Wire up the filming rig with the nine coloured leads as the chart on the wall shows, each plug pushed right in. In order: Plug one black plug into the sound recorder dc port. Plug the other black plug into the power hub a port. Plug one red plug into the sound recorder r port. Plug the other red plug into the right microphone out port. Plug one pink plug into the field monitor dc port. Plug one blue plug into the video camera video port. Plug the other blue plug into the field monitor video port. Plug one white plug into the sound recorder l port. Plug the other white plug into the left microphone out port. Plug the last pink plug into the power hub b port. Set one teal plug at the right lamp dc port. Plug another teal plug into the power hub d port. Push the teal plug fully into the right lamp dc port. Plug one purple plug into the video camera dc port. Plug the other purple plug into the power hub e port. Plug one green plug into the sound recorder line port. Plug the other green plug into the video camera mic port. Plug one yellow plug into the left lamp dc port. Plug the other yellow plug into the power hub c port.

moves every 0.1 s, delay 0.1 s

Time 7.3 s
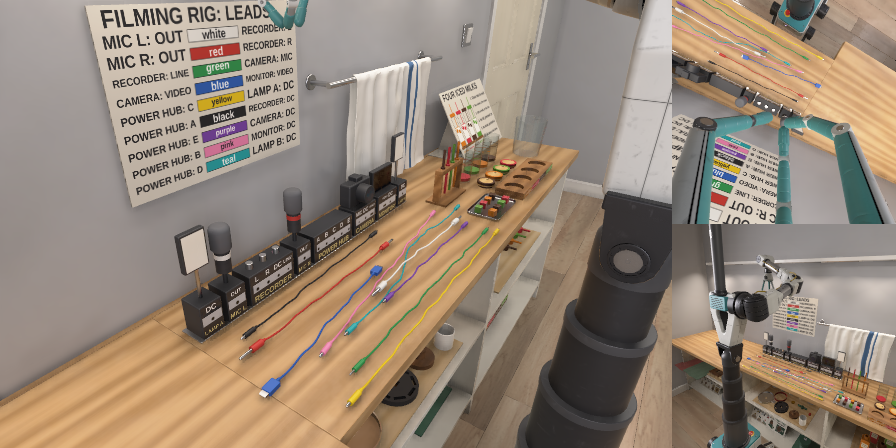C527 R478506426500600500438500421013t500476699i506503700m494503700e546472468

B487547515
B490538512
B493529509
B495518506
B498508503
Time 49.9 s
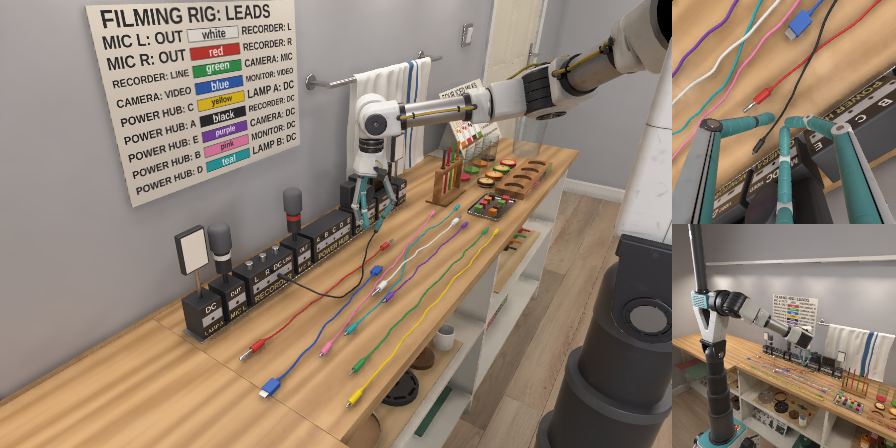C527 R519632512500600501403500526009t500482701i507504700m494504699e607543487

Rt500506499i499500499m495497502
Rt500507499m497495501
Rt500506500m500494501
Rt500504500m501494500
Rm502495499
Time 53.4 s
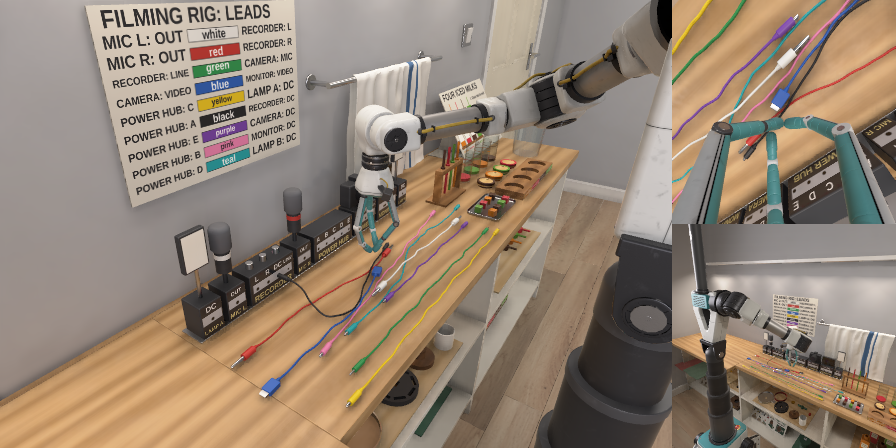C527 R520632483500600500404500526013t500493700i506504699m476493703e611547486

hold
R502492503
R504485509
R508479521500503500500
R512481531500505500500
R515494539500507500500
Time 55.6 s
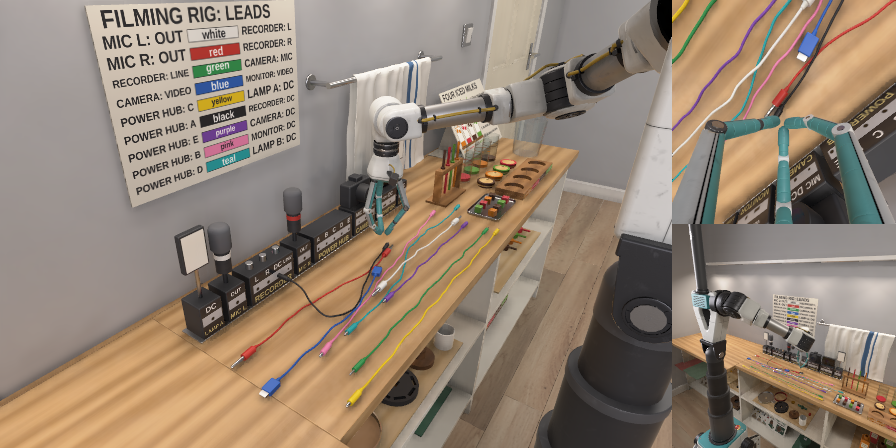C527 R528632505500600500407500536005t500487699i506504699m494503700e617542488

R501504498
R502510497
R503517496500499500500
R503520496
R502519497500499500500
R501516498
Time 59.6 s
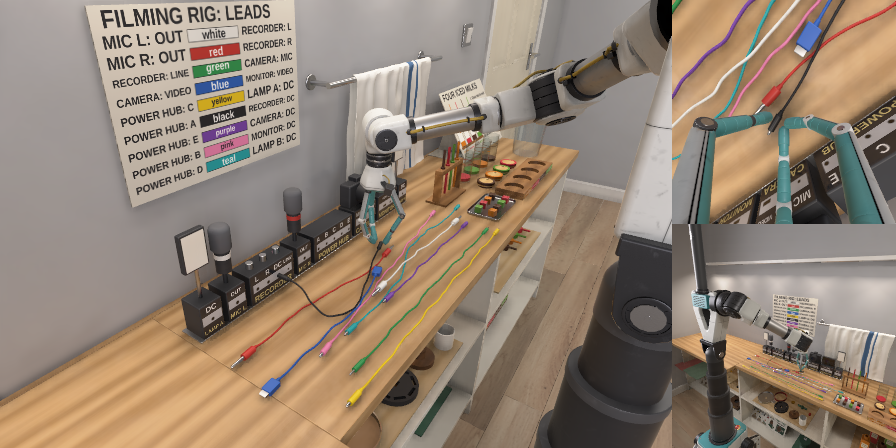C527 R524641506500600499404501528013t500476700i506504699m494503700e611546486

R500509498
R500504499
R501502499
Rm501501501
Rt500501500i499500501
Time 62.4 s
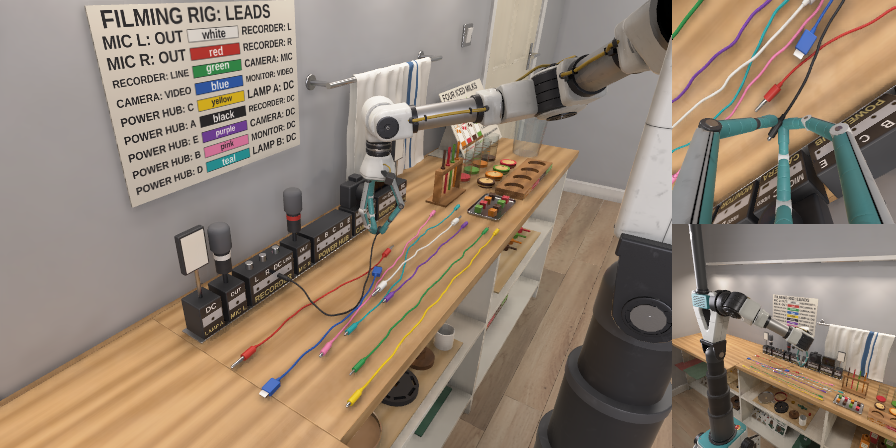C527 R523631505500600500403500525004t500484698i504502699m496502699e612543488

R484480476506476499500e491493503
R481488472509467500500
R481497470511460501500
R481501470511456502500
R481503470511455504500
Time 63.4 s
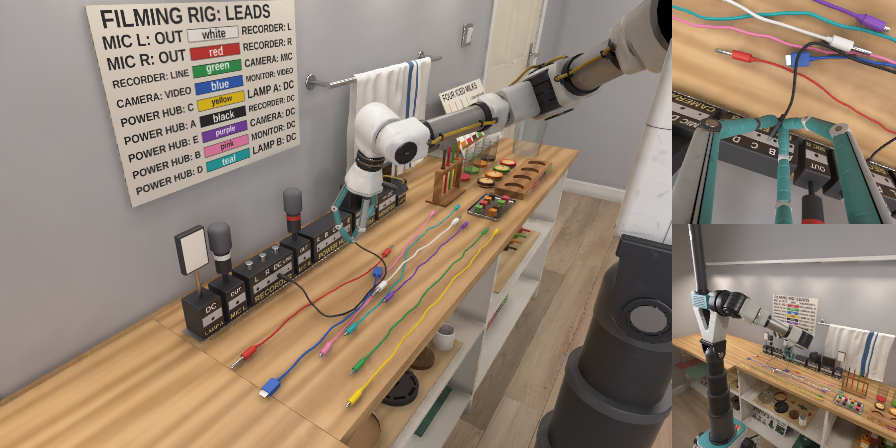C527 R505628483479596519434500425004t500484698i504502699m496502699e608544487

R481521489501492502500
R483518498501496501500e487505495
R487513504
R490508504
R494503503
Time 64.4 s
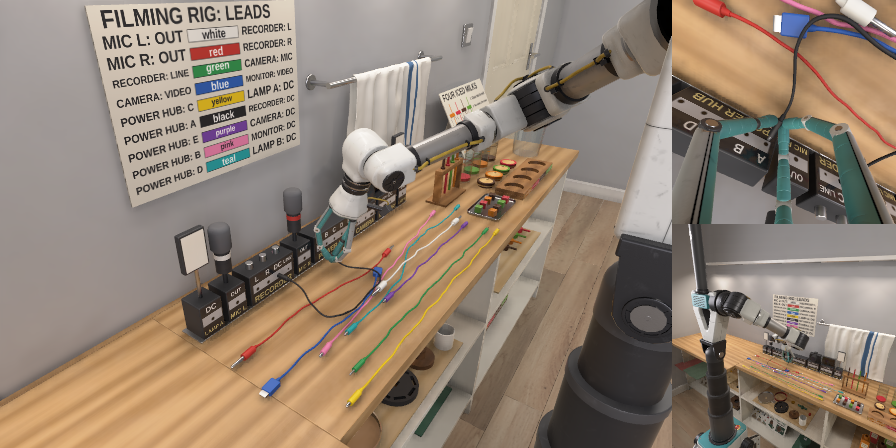C527 R496637481475595518442500418004t500484698i504502699m496502699e602547484

R496499502501501501500
R495499502501501501500
R495499502
R496499501
hold
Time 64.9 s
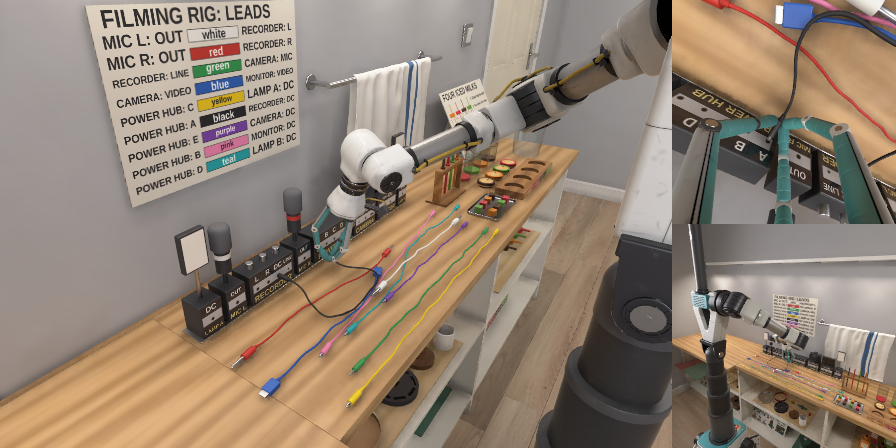C527 R494638482473595519441500419004t500484698i504502699m496502699e600548484

R498498500
hold
hold
hold
Ri479489490
R500497499
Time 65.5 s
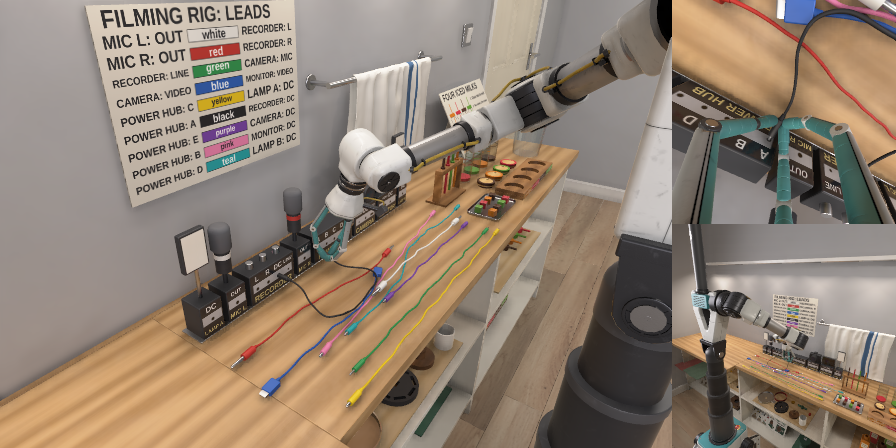C527 R493638483473595519441500419004t500484698i504502699m496502699e600548484

R500496499
R499495499
R499494499
R499494500501500501500
R499495500
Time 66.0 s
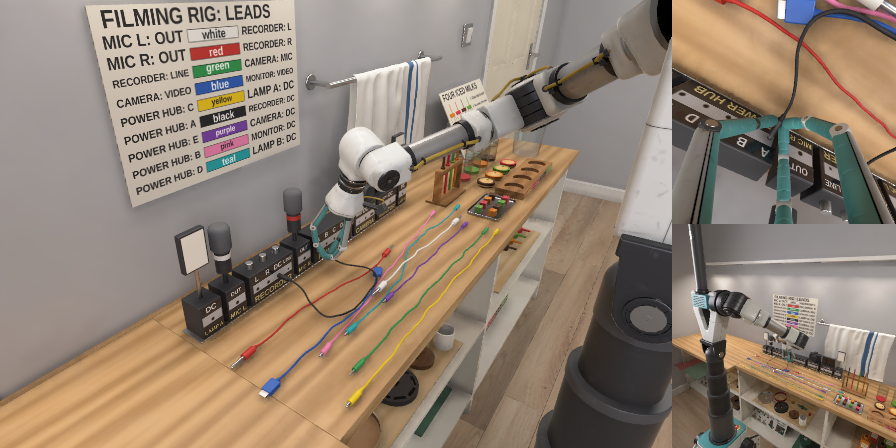C527 R493637483474595519441500419004t500484698i504502699m497501699e600547484

R499496500501500501500
hold
hold
hold
hold
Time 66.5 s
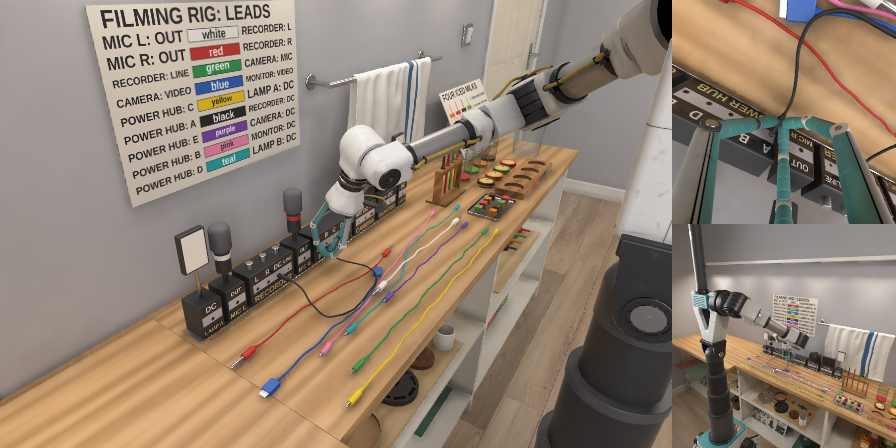C527 R493636483473594520441500419003t500484698i505501699m497501699e600547484

R498498499
R498498500
hold
hold
Rt500513496
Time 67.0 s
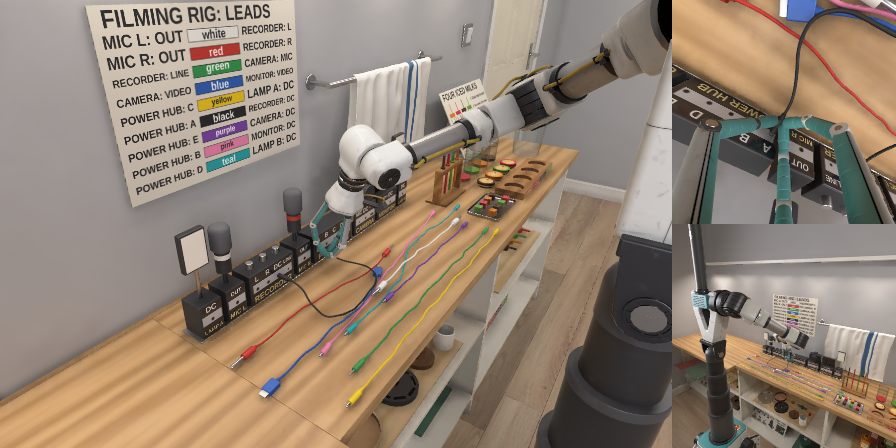C527 R493635483473594520441500419003t500484698i505501699m498501699e600547484

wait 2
Rt500494500i501502500m497502501
Rt500495499
Ri500502500
Rt500494501
Rt500495502
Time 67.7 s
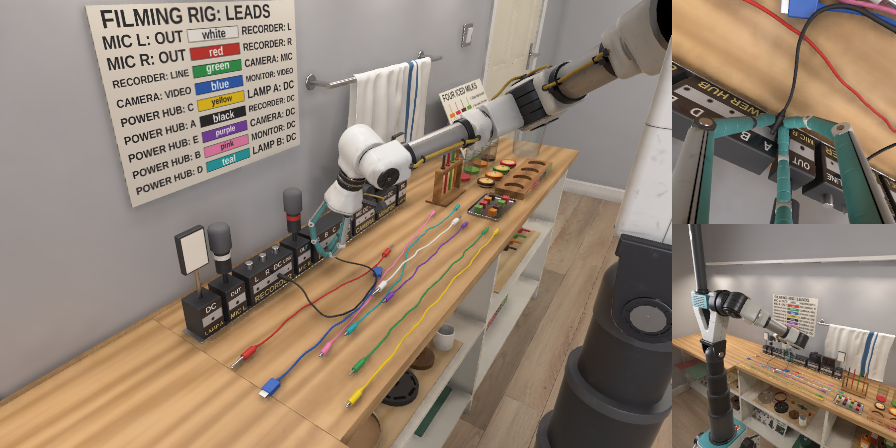C527 R492635483472594520441500419011t500478697i506503699m494503700e600547484

hold
Rt500498501
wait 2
R500499498501499501500
R501500497502499503500
R504502496505497507500
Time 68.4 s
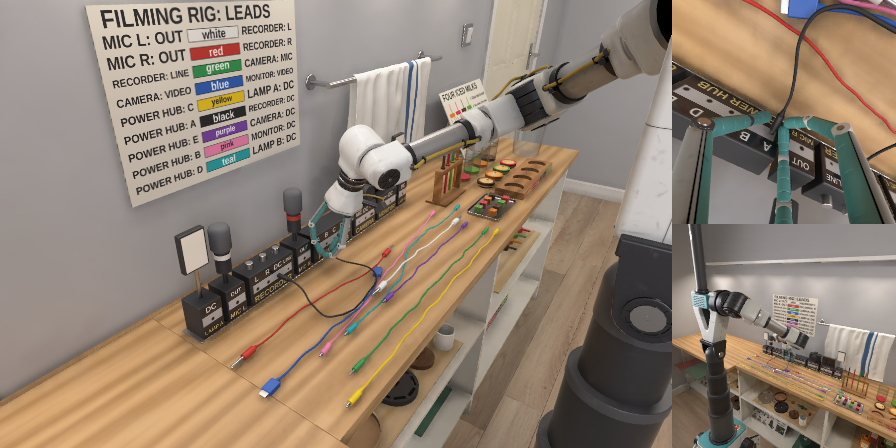C527 R492635483471594520442500419014t500474699i506503699m494503700e601547484

R506503495508495511500
R507503495508495512500
R505502496506496510500
hold
R501500498
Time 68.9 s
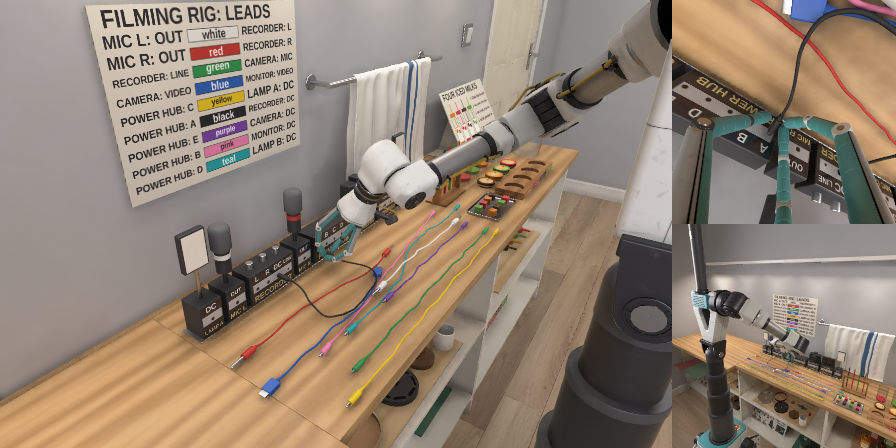C527 R493637482457586527447500415014t500474699i506503699m494503700e610551483

R500499498501499501500
hold
hold
R501499500t500502501i497499500m503499500
Rt500504501i496498500m504499500
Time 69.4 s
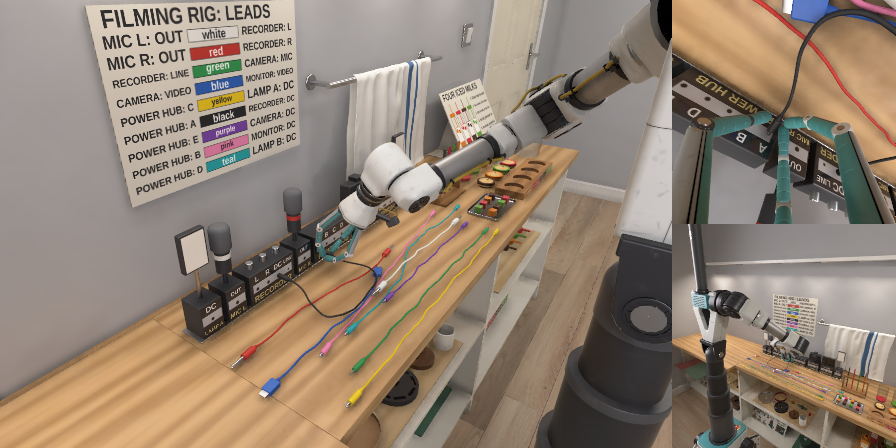C527 R493637482456586527448500415014t500474699i506503700m494503700e611551483

R501499501t500505500
R501499501t500506499m503499499
R501498501500501500500t500506500
R500498500500502500500t500505500
R499497498500504500500t500502499i493497497m507497497
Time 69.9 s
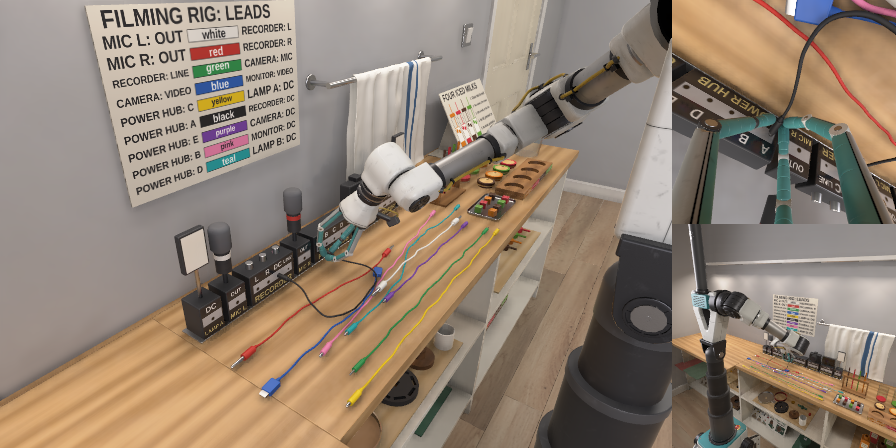C527 R494636483456586527447500415008t500481700i505502700m495502701e611551483

R497496498500506500500t500508496i486492493m514492493
R497495498500506500500t500514494i478488489m522488489
R497496499t500516495i477488489m523487489
Rt500514495
Rm522488489
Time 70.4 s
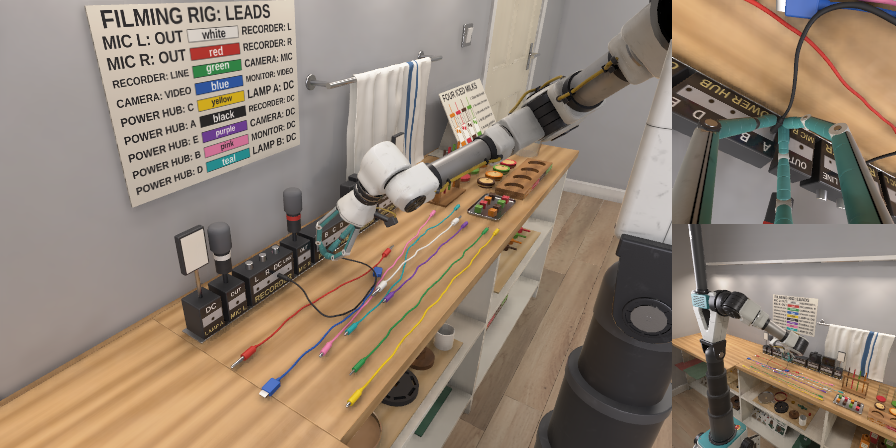C527 R493636483458586530441500419004t500483698i505501700m497501699e609552482

hold
Rt500514496
hold
Rt500517494i473486486m526486486
R498498500t500528489i461480476m537479476
R497498501t500530488i459479475m539478475
R496498501i459478474m539478474
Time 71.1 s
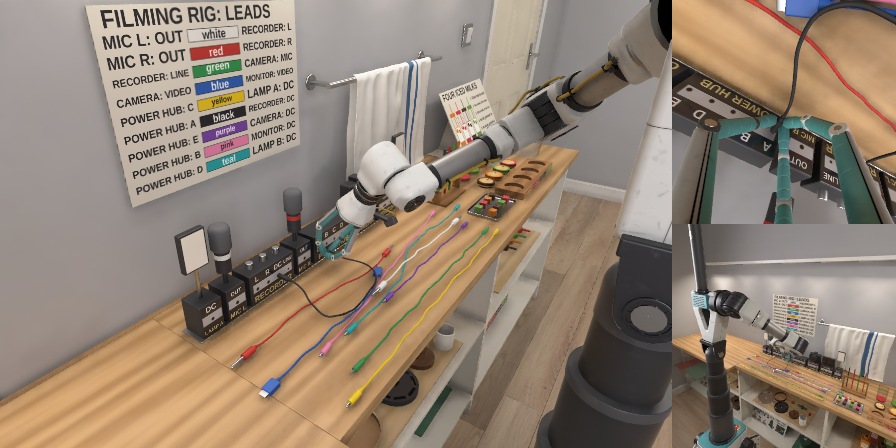C527 R493636483458586530441500419003t500483698i505501699m498501699e609552482

R494498502
R493497502
R492497503
R492496503
hold
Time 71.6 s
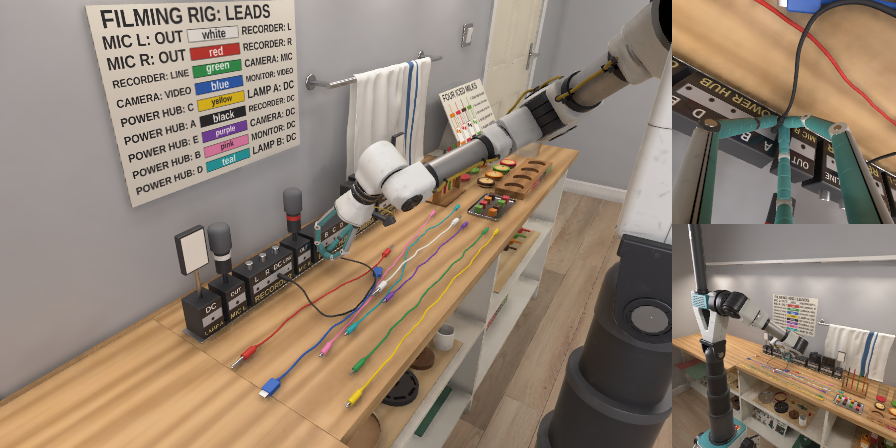C527 R492636484459586530441500419003t500484697i506500699m499501699e607552482

R493496502i458479474
hold
hold
hold
R496497500t500523492i465482480m531482481
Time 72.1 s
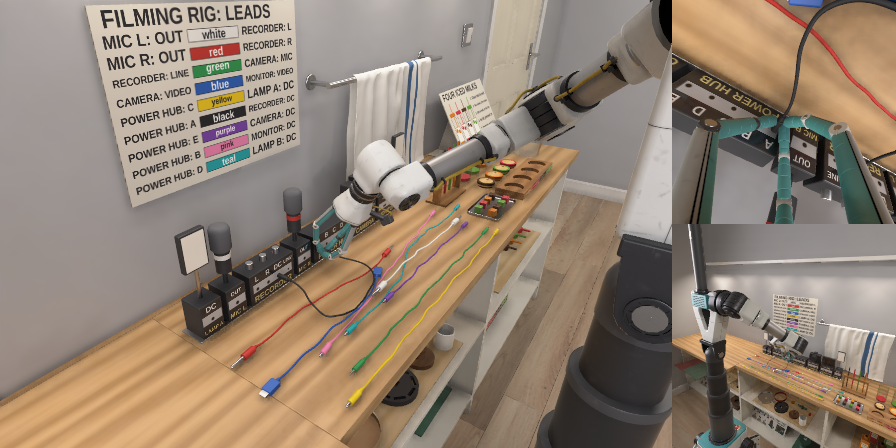C527 R491636484459586530441500419003t500484697i506500699m499501699e607552482

R497498500t500519494i469485484m526484485
R499498499t500516495i473487487m523486488
R500498499t500514496i476489488m520488489
R501499499t500512497i478490490m519489491
R501499499t500511497i479491490m518490491
Rt500510497i480491491m517490492
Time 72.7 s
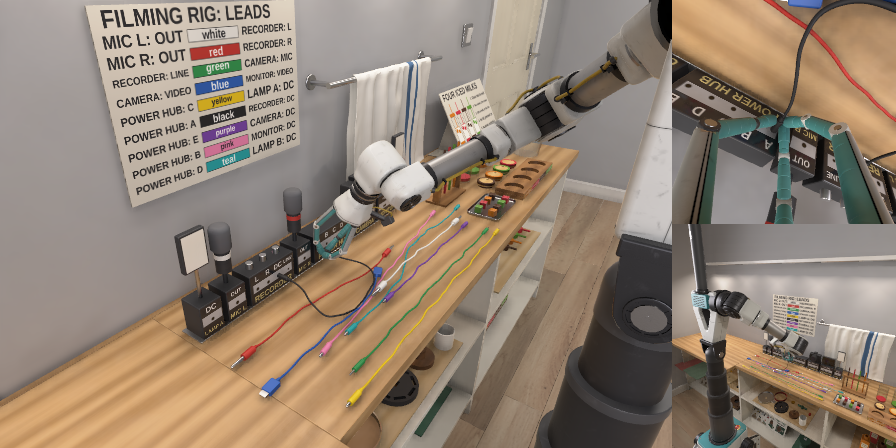C527 R491636484458586530441500419004t500483698i505501700m498501699e608552482

Ri481491492m516491492
Ri482492492
Rt500509497m515491492
Rt500509498m515491493
Rt500496500i500502500m497502500
hold
Rt500497499
Rt500496500
Rt500495501
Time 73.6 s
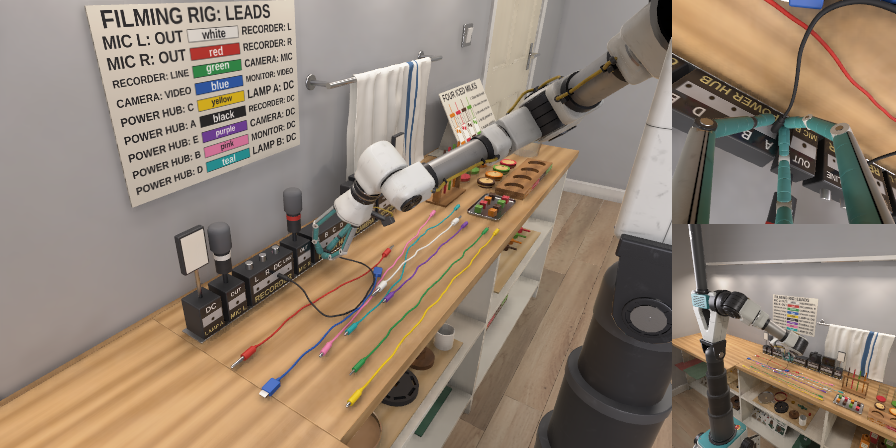C527 R492636484458586530441500419010t500479697i506503700m494504700e608552482

hold
Rt500497501
Rt500499501
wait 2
R501496497
R502492495
R506484493
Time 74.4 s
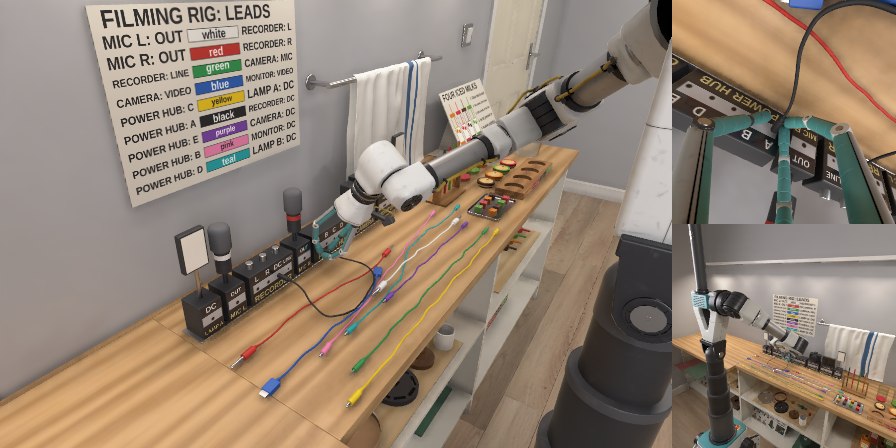C527 R492635483458586530441500419014t500474699i506503700m494504700e608552482

R510478490
R515476485500498500500
R516477477500494499500
R510481468499485498500e509485510
R498485459497476496500
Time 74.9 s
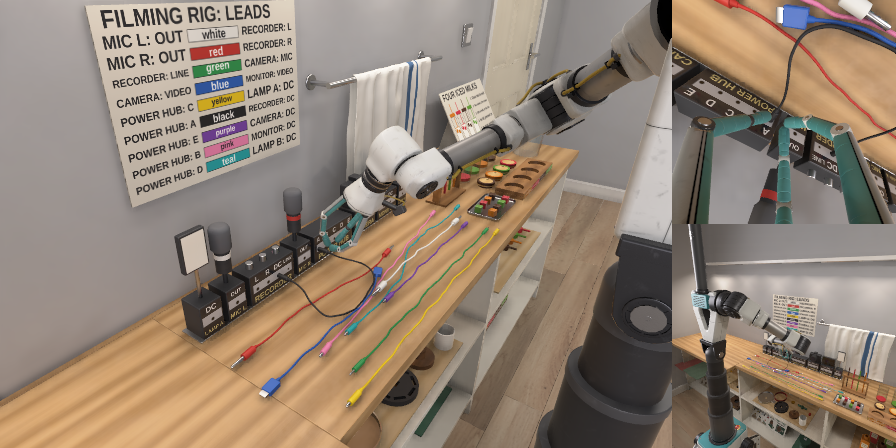C527 R497626477457586528445500416014t500474699i506503700m494504700e613549484

R483491450497466494500
R471497443497459493500
R464500438497455492500
R461500437497454492500
R460500436499454492500
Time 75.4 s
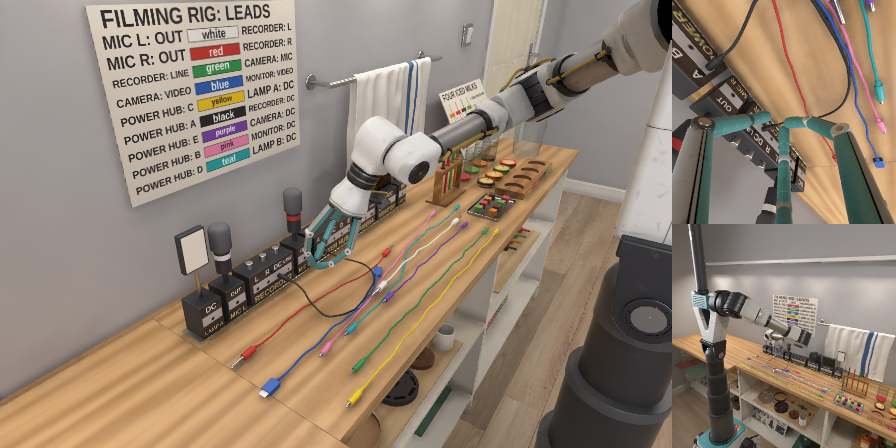C527 R485625448460591495507498400014t500474699i506503700m494504700e597542486

R460501436500454492500
R460501435502454492500
R460502436503455492500
R465506441503461494500
R472511450503469495500
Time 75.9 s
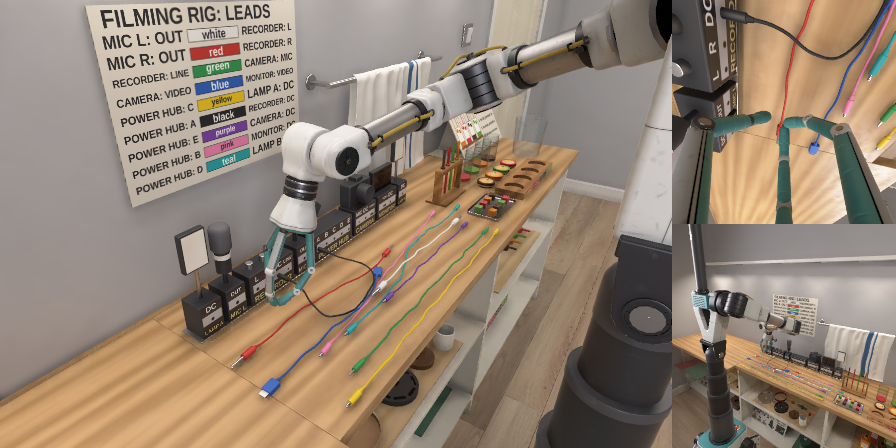C527 R468627419482596477570495428014t500474699i506503700m494504700e562536473

R481513463502479497500
R487512475502486499500
R494508487501493500500
hold
hold
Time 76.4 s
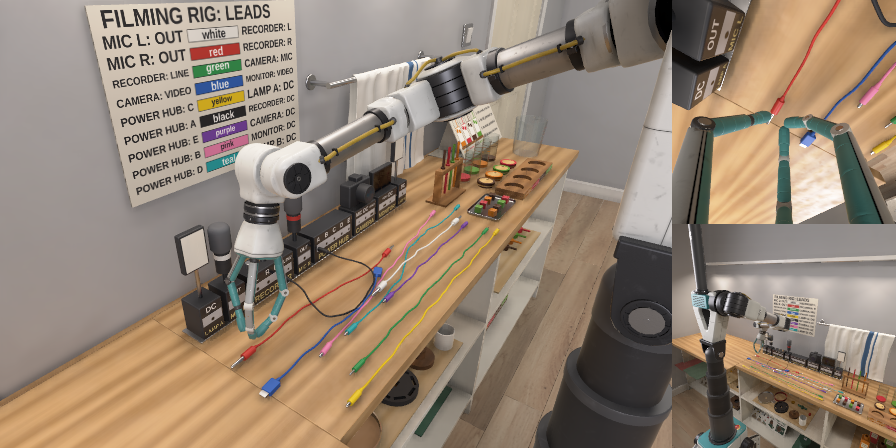C527 R463632408490596475583495445014t500474699i506503700m494504700e551537462

hold
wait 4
R500500499
hold
hold
hold
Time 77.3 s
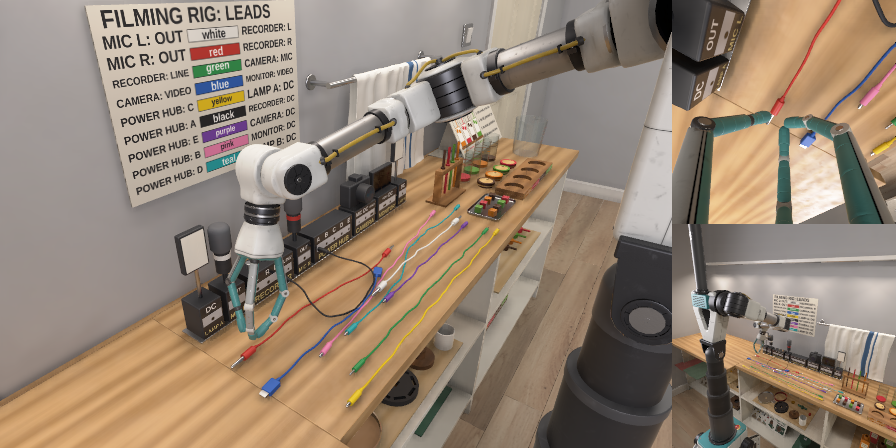C527 R463632408490596475583495445014t500474699i506503700m494504700e551537462

R500504499
R499511499
R499519499500499500500
R498522499e496508490
R498521499
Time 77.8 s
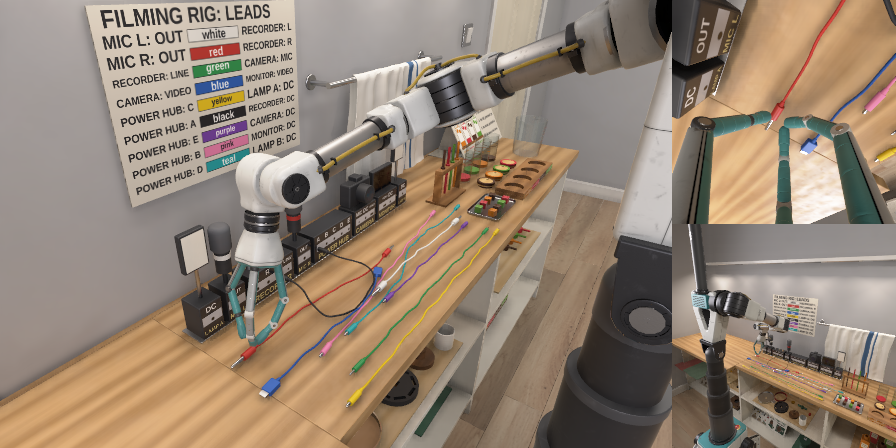C527 R462638408490596475584494446014t500474699i506503700m494504700e551540460

R499518499
R500514499
R501509499
R500504499
R501503499t500499500i500500499
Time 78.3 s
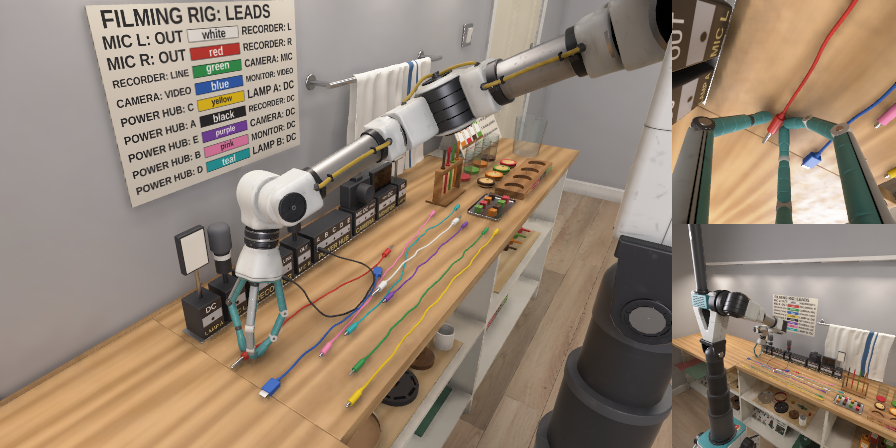C527 R462643408490596475584495446013t500474699i505503700m494504700e550542458

Rt500498501
Rt500497501
Ri501499500
Rt500495502
Rt500502501i499499501m503498500
Rt500504501i496499501m504498500
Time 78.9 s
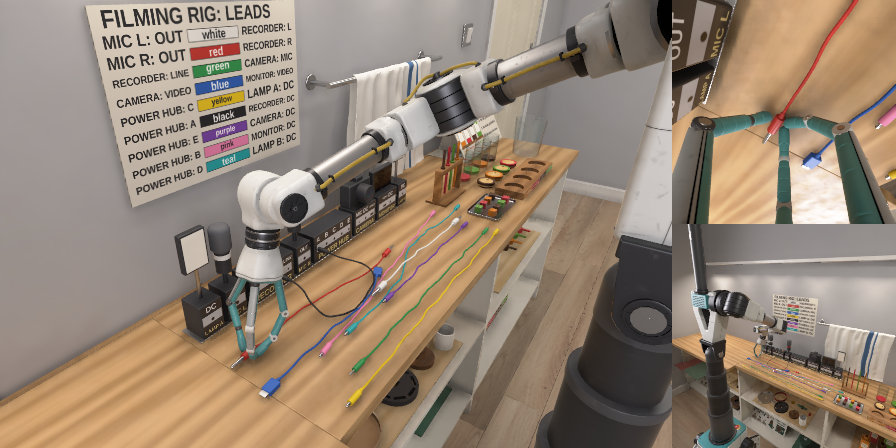C527 R462643408489596475584495446014t500474699i506503699m494504700e550542458

Rt500505500i496499500
Rt500506500
Rt500506500
Rt500503499i496498498m505497497
Rt500508497i490494495m512493494
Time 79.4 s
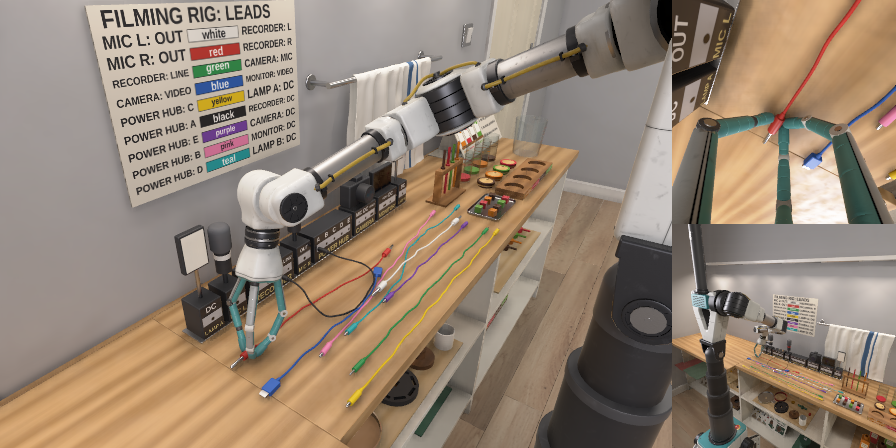C527 R462643409489596476584496446009t500478700i505503700m495503701e550542458

R503500497t500513495i483490492m518490491
R503494498t500514496i481490492m520489491
R502484498i482490492
R500474499t500509498i487493494m514493494
R500472499i487493494
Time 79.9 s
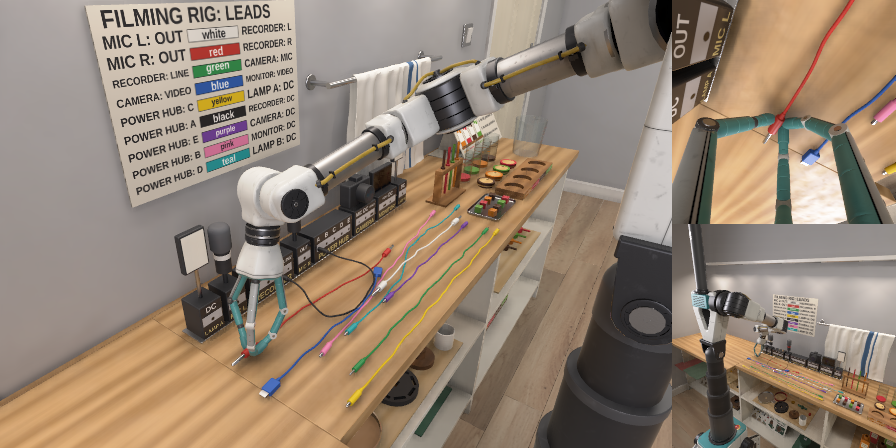C527 R462639408490596475584495446007t500480699i504501699m496501700e551540459

R501476499
R501485499
hold
hold
hold
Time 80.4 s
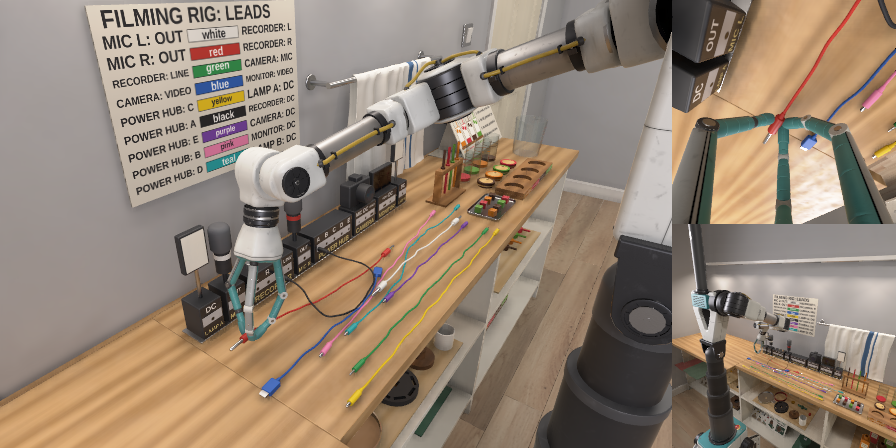C527 R462633408490596475584495446007t500479699i504501699m496501700e551537462

R502493502500503500500
R504486506500506500500
R507478512500512500500
R510475515500517500500
R512480518500527500500e520493523
R513489518500535500500
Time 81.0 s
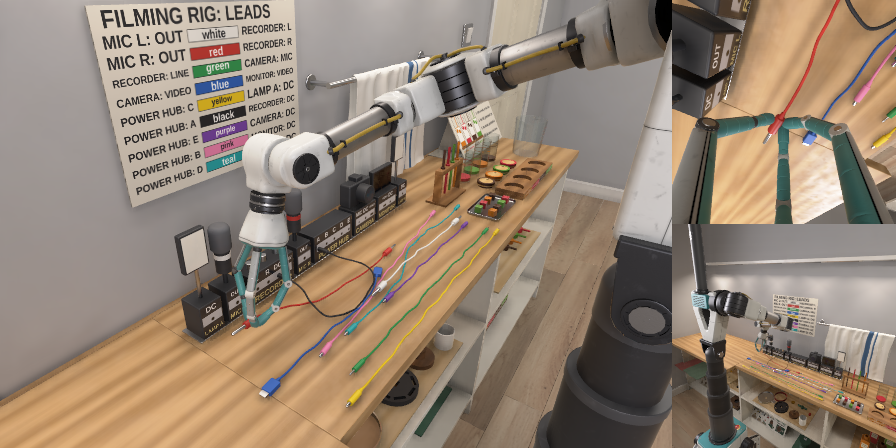C527 R464627412487596477576495435007t500479699i504501699m496501700e555535467

R513497518500541499500
R513501517500544499500
R511502517500546500500t500510497i485492493m516492493
R511502517500546500500t500512497i483491493m518491492
R511502517500546500500t500513496i482490491m519490491
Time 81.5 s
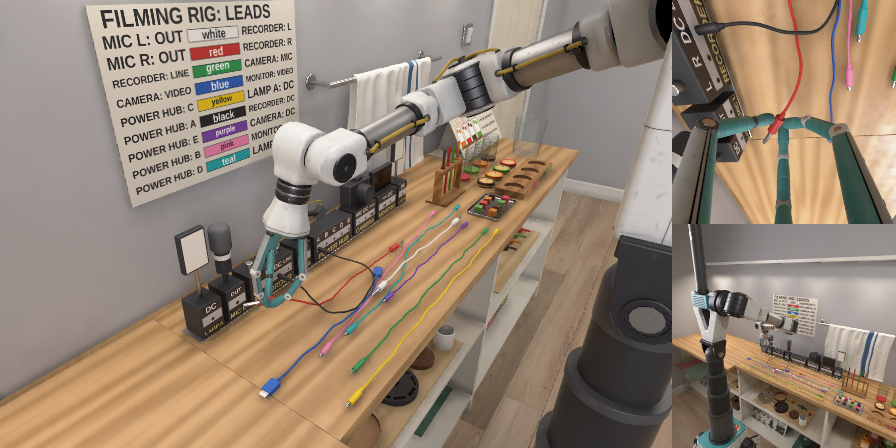C527 R470625423475596491516494401007t500479699i504501699m496501700e567540474

R511502517500546500500t500512497i483491492m517491492
R511505518500542500500t500513496i482490491m519490491
R512508520501537500500t500511497i484492493m517491493
R512512523501528500500t500508498i487493494m514493494
R510515524501519500500
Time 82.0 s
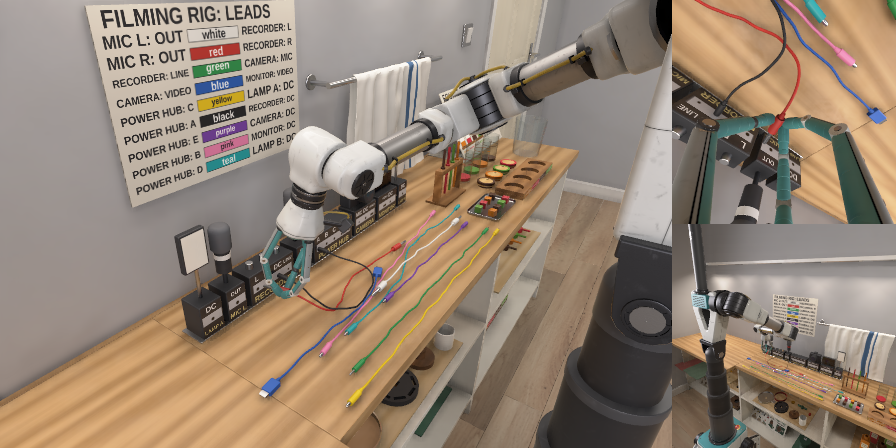C527 R474627432474597506457494410007t500480699i504502700m496502700e571547473

R503516522500511500500
R495515517t500509498
R491511510
R491508506501500500500
hold
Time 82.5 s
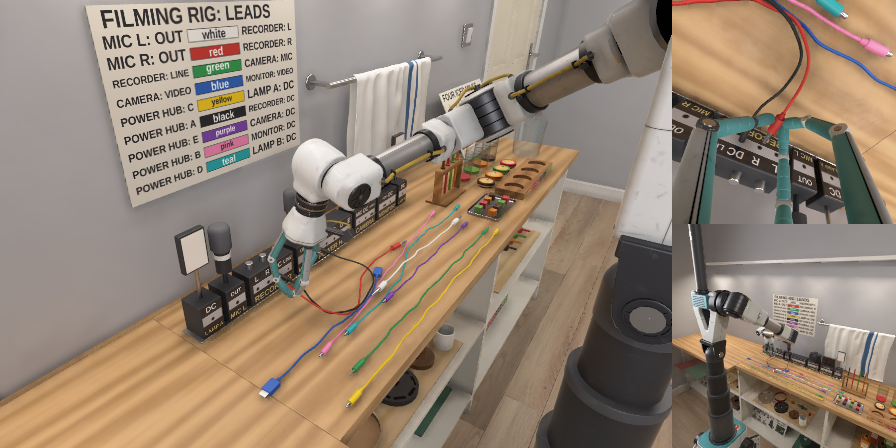C527 R475634442476597511441494419007t500479699i504502700m496502700e574550472

R498501501
hold
hold
hold
R498499500
R496499501
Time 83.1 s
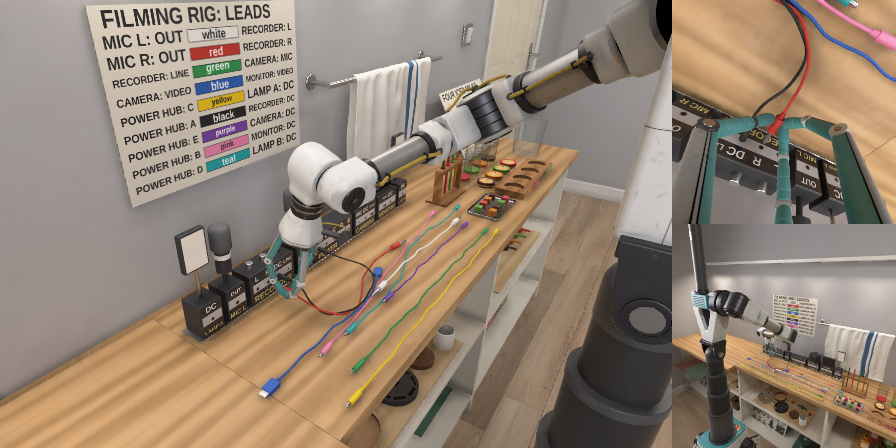C527 R473635443476596511441495419007t500479699i504502700m496502700e573550471

R494498503500501501500
R493498503
R493498504
R494499503
R496499502
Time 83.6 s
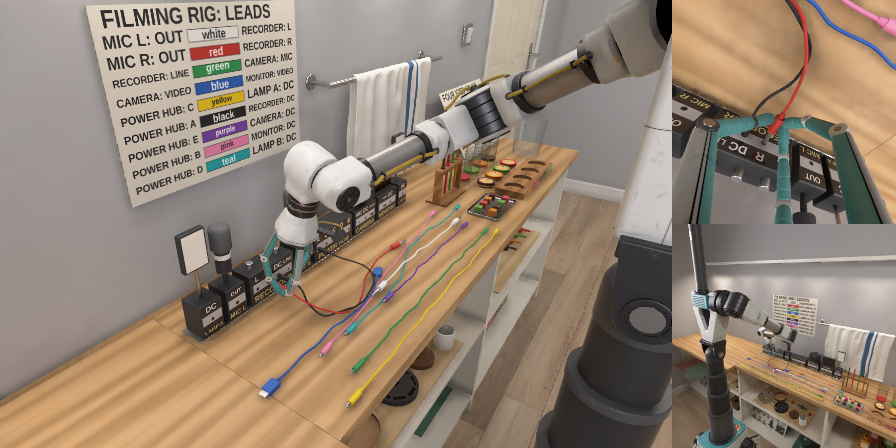C527 R471635444476596511440494420007t500479699i504502700m496502700e572550471

R497499501
hold
hold
hold
R500500500503500503500
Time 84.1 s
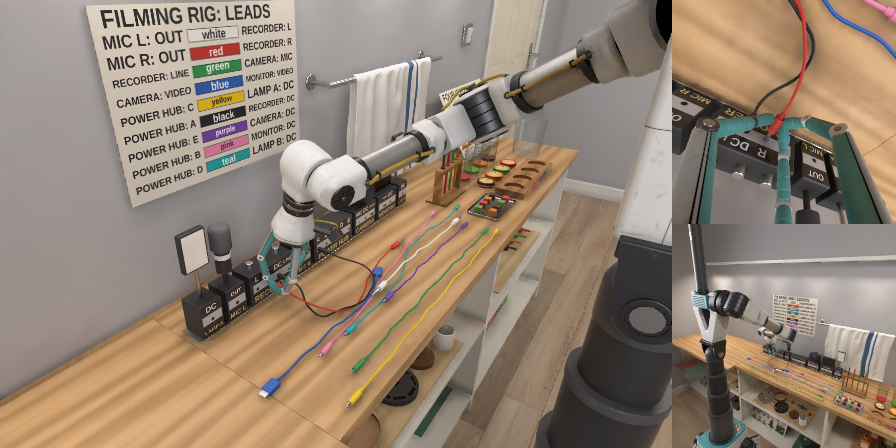C527 R469635445476596511440494420007t500479699i504502700m496502700e571549470

R499500500505500506500
R499501501508500510500e510505502
R497500501509500512500
R497500501509500512500t500510497i485493493m515492493
R497500501507500510500t500511497i483492493m516491493
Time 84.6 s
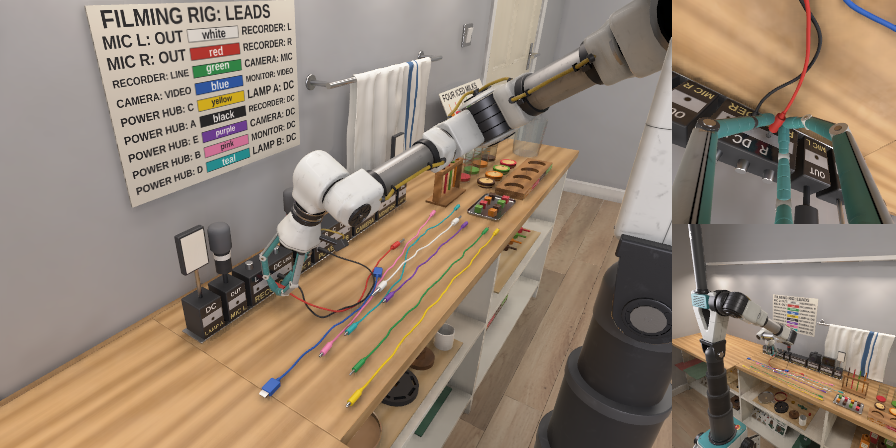C527 R468635447463590522441495419007t500480699i505501700m497501700e575552471

Rt500512496i482491491m517490491
R498498500t500513496i481490491m518490491
hold
hold
hold
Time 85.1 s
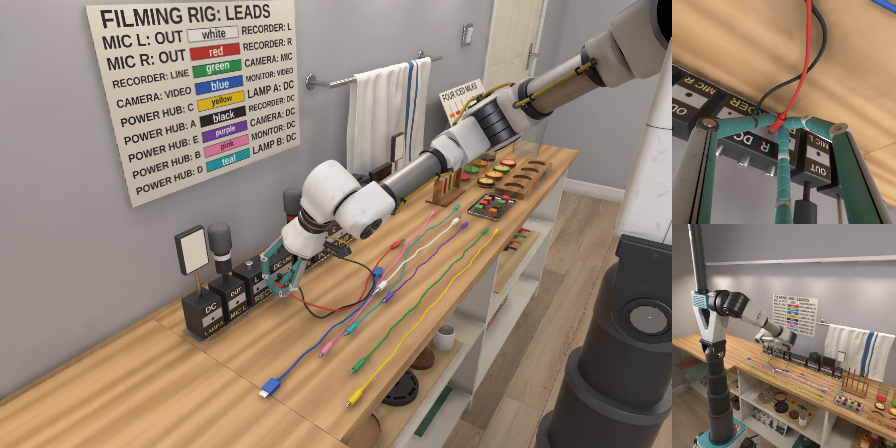C527 R467635447458588524441495419006t500480699i505501700m497501700e576554470

R498498501501500501500t500521493i471485485m528485485
R496498501501500502500t500530488i460479475m538478475
R494498503502500503500t500531487i460478474m539478474
R493498504503500504500t500530488i459478474
R491498505503500504500
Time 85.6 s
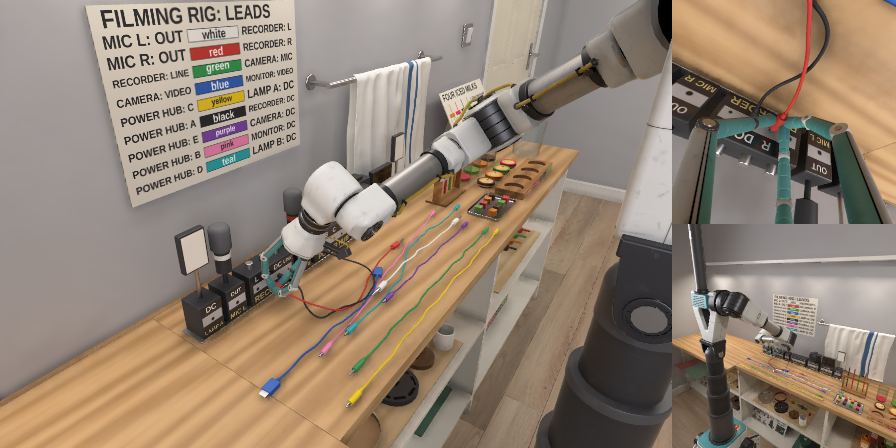C527 R467635448456586526441495419004t500482697i505502699m499501699e577554470

R489497506503500504500
R489497506503500504500
R490497505
hold
R494497502501500502500
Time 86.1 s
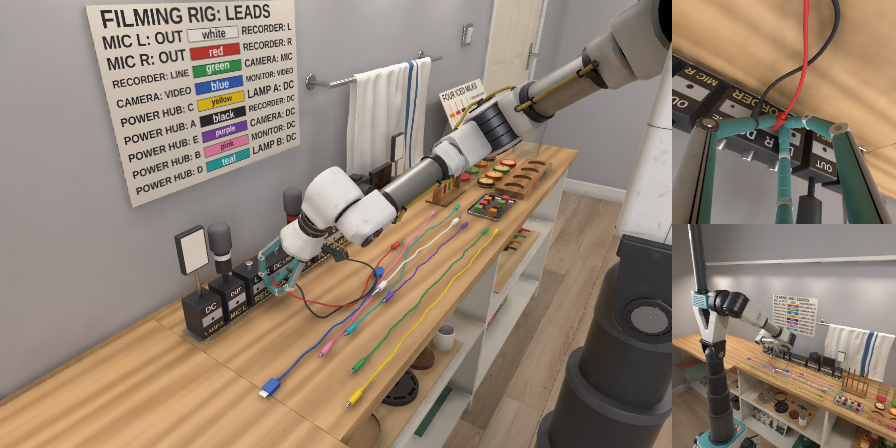C527 R464635449453584529441495419004t500482697i506501700m499501699e577555469

R495497502
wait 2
R496497502t500523492i465482480m531481481
R496498501t500519494i470484484m526484485
R498498500t500516496i473487487m522486488
R500499499t500514497i476488489m520488490
R500499499t500513497i478489490m518489491
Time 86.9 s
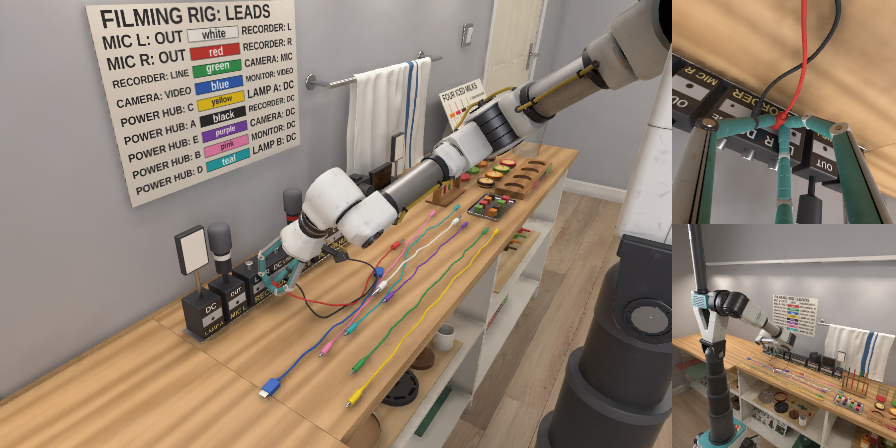C527 R464635449453583529441495419005t500481698i506501700m499501699e577556469

R501499498t500512497i479490491m517490492
Rt500511497i480491491m516491492
Ri481491492m515491492
Rt500511497i482491492m515492492
Rt500510497i482492492m515492493
hold
Rt500496500i500502500m497502501
Rm497502500
